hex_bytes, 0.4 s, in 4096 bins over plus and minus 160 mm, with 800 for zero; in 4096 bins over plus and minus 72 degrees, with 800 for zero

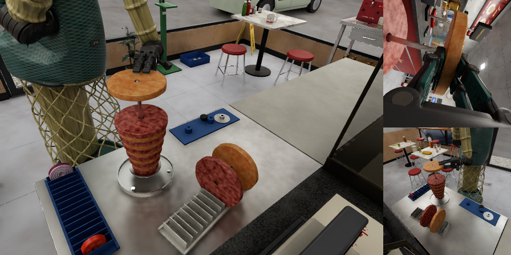R -141 348 728, -3 1 -100, 1 -100 -1, 20. Camera 744, 3 60 80, 100 -5 0

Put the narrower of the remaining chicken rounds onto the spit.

8034BB8098A1801801E47
